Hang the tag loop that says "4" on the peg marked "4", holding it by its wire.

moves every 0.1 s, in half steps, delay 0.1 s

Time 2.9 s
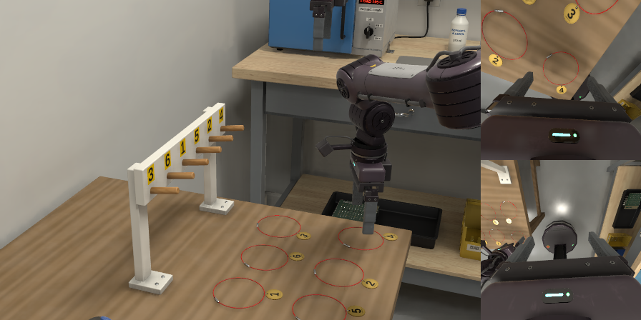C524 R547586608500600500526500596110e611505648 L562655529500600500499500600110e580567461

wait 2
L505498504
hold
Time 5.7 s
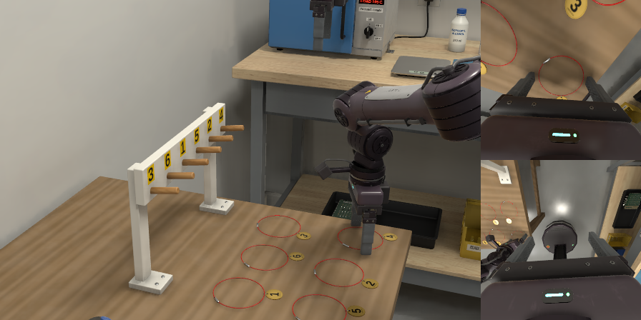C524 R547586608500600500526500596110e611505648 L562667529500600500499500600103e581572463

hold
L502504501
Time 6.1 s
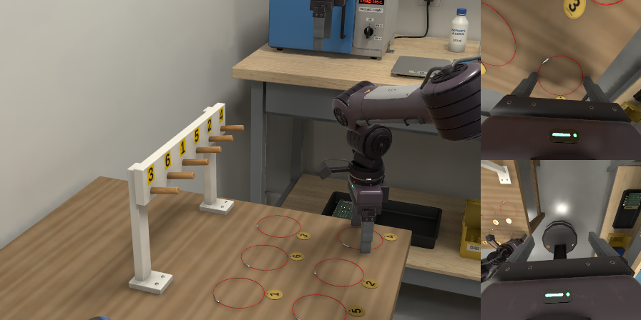C524 R547586608500600500527500596110e611505648 L562667529500600500500500600091e580572463

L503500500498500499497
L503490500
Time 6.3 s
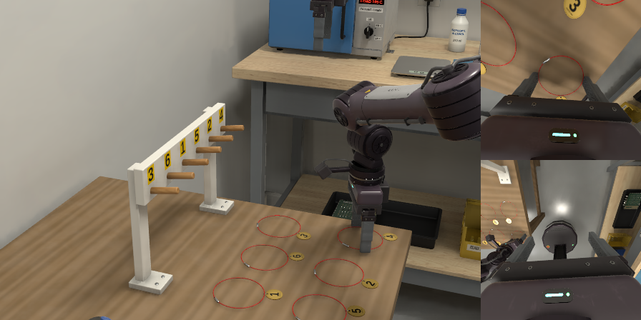C524 R547586608500600500527500596110e610505648 L562667529500600500500500600091e580572463

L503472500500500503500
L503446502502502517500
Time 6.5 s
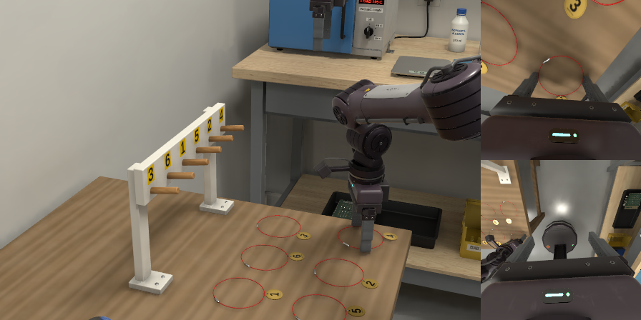C524 R547586608500600500526500596110e610505648 L562665529500600500500500600091e581571462

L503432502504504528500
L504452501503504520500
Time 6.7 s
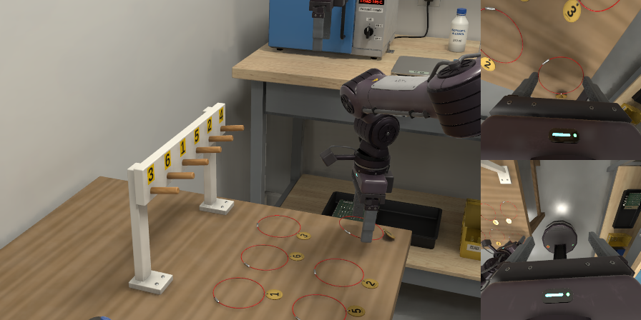C524 R547586608500600500526500596110e611505648 L562657529489599502501498600091e583568458

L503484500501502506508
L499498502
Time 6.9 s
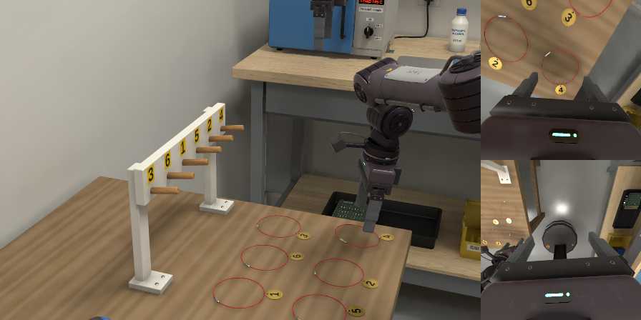C524 R548586608500600500526500596110e611505648 L563655529487599502502498600089e584567458

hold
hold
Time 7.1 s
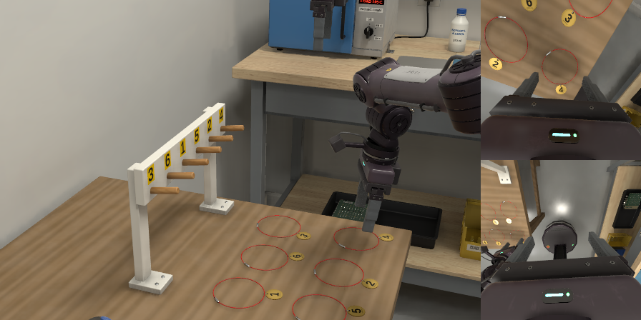C524 R547586608500600500527500596110e610505648 L562655529487599502502498600089e584567458

hold
L503500500500500500511
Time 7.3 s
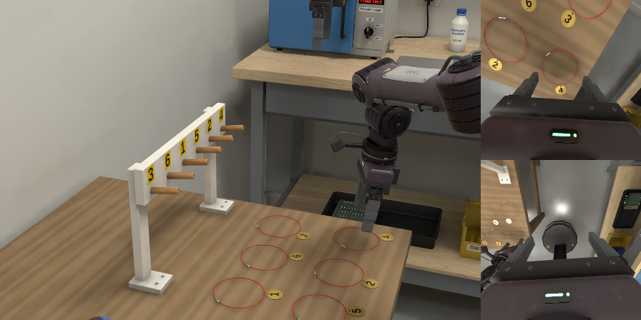C524 R547586608500600500526500596110e611505648 L562655529487599502502498600089e584567458

L500506500499500494500
L494516501498498489500
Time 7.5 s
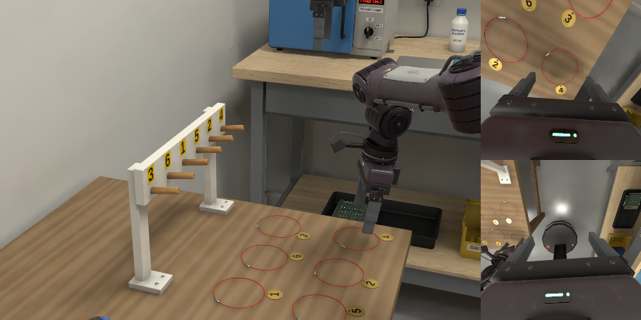C524 R547586608500600500526500596110e611505648 L562656529489599502502498600100e584567458

L492524501498498486500
L494530501498498486500
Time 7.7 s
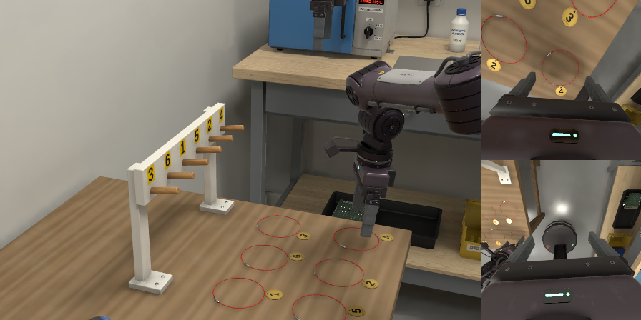C524 R547586608500600500527500596110e611505648 L561658529493600501501499600100e583568459

L497530500497498490500
L500526500498500493500
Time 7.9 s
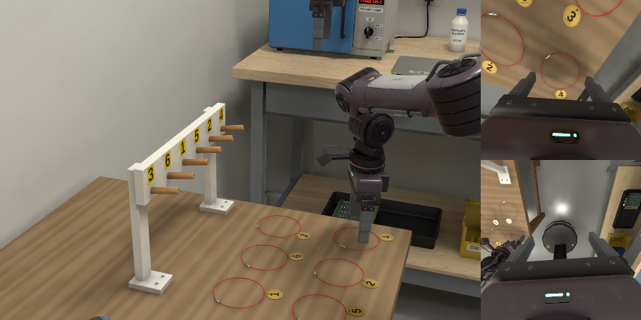C524 R547586608500600500526500596110e611505648 L560662529498600500500500600100e581570462

L501522498500500497500
L502518501
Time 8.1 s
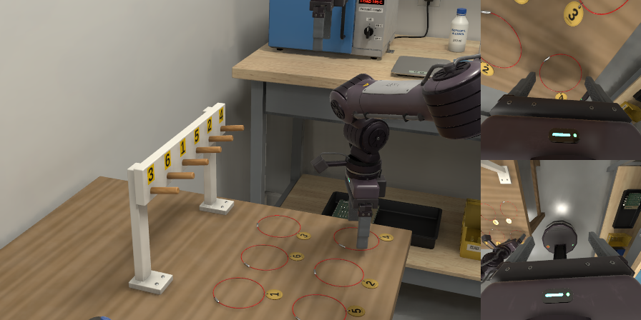C524 R547586608500600500526500596110e611505648 L560665529500600500500500600100e581571462

L502514501
L502512501
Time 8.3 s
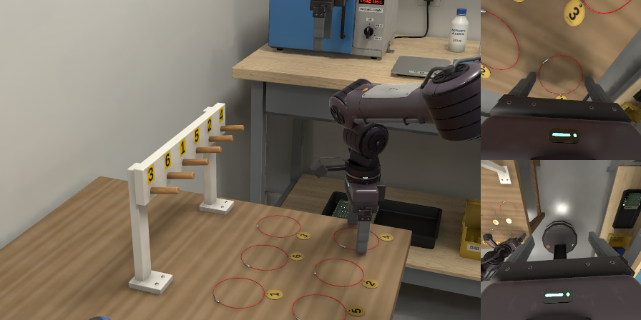C524 R547586608500600500526500596110e611505648 L560667529500600500500500600100e581572463

hold
L503504500500500500489
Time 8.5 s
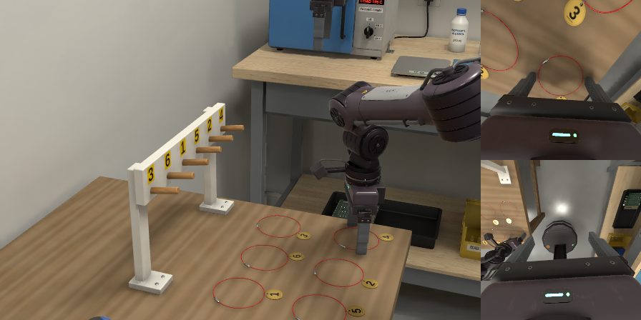C524 R547586608500600500527500596110e611505648 L560667529500600500500500600100e581572463

hold
hold
hold
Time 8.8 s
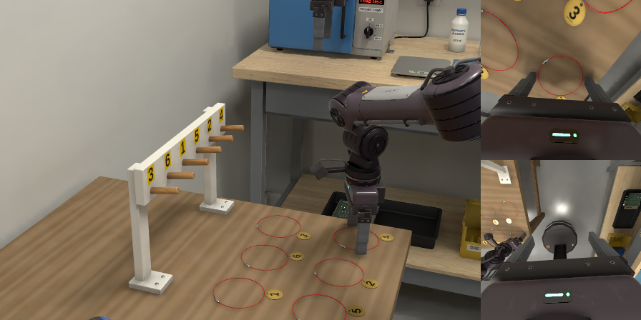C524 R547586608500600500527500596110e610505648 L560667529500600500500500600100e581572463

hold
hold
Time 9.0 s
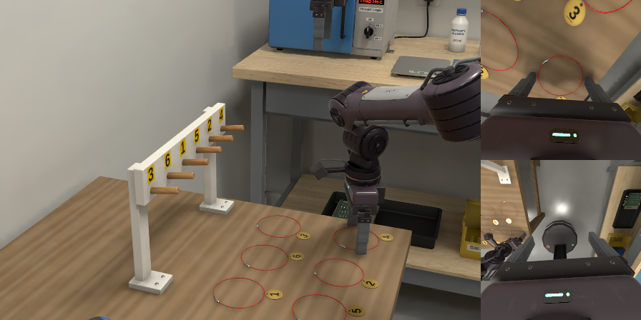C524 R547586608500600500527500596110e610505648 L560667529500600499500501600094e581572463

L503504502500500500497
hold
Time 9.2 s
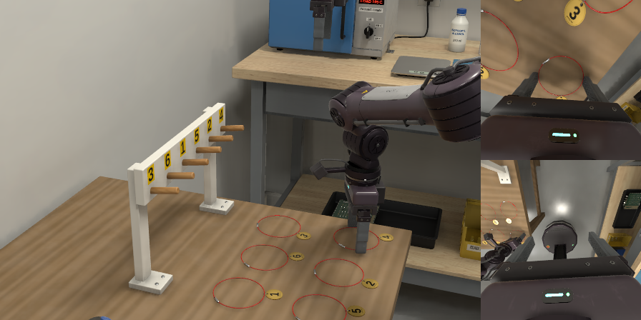C524 R547586608500600500527500596110e610505648 L560667529500600500500500600091e581572463

hold
L504496501
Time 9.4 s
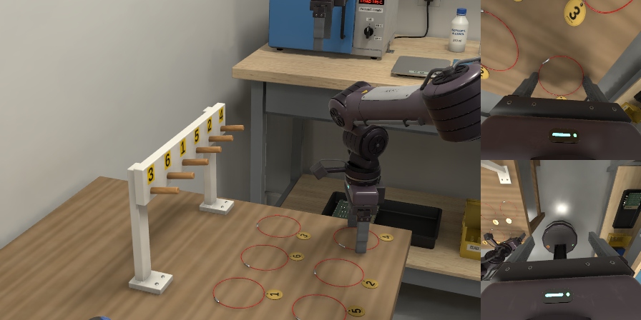C524 R547586608500600500526500596110e610505648 L560667529500600500500500600090e581572463

L504486501
L502472501
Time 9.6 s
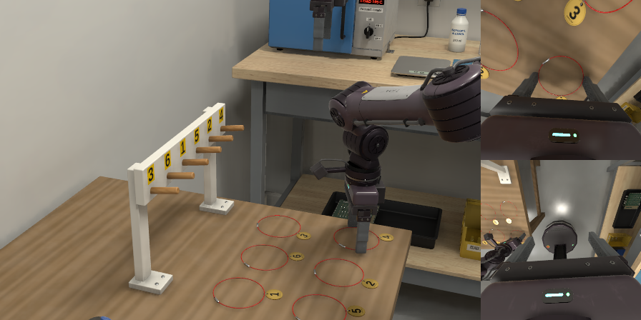C524 R547586608500600500526500596110e610505648 L560667529500600500500500600090e581572463

L502460501500500503500
L502450501504502515500
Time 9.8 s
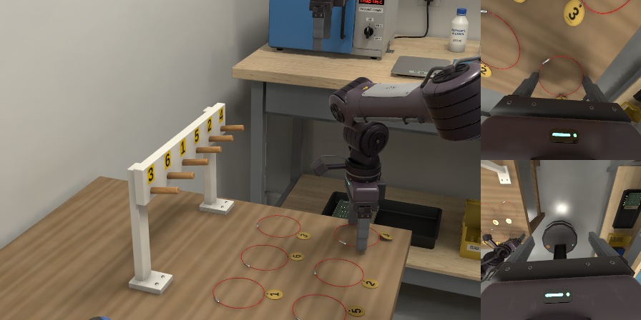C524 R547586608500600500527500596110e611505648 L560663529500600500500500600090e581570462

L502448501505504526500
L503468500503504520500
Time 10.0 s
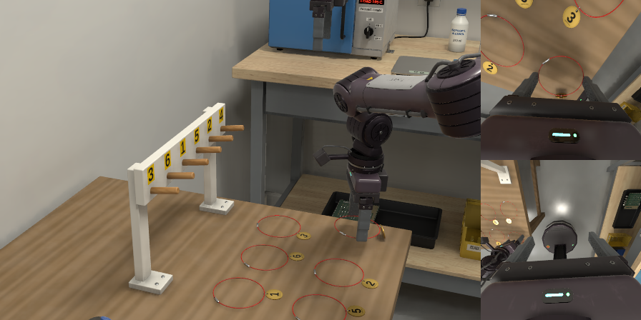C524 R547586608500600500526500596110e611505648 L560658529492600502501498600090e584568458

L502488501
hold
